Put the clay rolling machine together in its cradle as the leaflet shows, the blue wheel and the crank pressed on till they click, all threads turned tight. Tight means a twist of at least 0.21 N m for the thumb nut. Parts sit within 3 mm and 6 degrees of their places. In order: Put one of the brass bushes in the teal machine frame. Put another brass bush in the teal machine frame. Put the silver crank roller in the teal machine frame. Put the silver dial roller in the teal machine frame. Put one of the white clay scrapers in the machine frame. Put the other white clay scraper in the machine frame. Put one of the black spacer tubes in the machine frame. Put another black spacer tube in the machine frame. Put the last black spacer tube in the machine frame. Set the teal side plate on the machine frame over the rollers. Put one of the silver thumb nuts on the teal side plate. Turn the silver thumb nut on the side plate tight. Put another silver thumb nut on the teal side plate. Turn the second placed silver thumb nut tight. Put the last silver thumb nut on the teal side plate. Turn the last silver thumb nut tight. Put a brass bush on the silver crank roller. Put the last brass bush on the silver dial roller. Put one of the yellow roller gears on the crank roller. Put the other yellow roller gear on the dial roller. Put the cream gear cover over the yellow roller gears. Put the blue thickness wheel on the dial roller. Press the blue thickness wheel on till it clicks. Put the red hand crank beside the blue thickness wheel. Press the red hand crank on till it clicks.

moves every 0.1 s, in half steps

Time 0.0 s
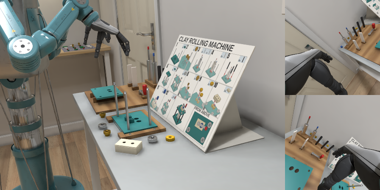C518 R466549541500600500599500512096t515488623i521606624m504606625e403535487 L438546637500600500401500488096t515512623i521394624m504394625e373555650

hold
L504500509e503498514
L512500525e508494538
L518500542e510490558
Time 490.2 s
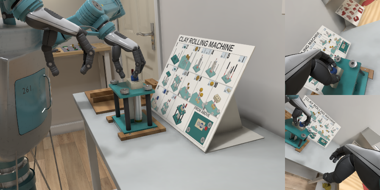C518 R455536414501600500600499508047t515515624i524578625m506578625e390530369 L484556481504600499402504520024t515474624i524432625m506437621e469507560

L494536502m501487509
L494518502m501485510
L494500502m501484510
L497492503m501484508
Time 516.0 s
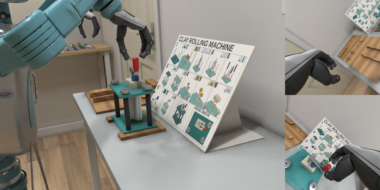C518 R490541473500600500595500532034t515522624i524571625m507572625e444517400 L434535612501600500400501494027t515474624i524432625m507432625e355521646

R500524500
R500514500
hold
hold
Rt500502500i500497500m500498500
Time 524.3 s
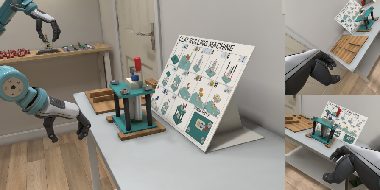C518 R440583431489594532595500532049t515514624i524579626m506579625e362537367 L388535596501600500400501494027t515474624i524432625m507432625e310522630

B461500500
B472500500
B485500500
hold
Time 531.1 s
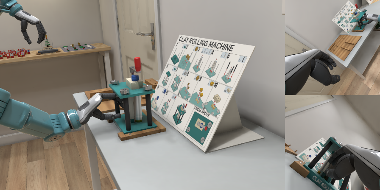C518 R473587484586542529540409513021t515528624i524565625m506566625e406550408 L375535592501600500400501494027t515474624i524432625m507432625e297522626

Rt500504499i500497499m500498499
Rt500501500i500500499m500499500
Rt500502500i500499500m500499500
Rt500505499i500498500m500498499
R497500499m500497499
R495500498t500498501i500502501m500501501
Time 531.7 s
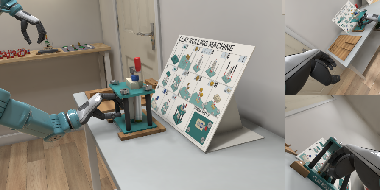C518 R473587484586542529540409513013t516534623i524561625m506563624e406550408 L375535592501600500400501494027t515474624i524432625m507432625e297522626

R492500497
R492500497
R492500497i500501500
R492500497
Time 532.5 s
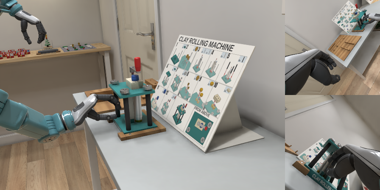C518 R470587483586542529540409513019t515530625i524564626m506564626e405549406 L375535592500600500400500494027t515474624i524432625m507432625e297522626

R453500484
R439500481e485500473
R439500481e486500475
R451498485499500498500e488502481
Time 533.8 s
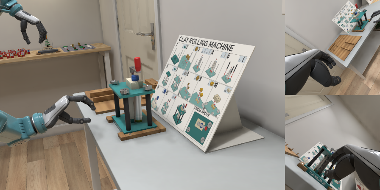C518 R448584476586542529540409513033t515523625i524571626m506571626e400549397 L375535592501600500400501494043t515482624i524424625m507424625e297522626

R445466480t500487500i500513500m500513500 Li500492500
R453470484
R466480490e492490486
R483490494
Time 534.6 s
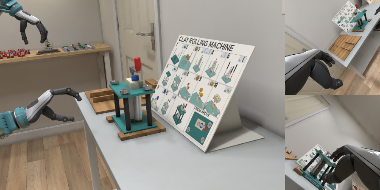C518 R439578473586542529540409513054t515512625i524581626m506582626e397547391 L375535592501600500400501494055t515488624i524419625m507419625e297522626

hold
hold
hold
hold
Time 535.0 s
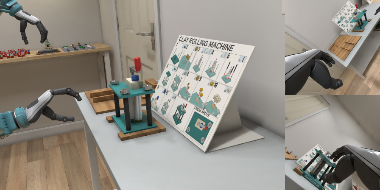C518 R439578473586542529540409513054t515512625i524581626m506582626e397547391 L375535592501600500400501494055t515488624i524419625m507419625e297522626

done
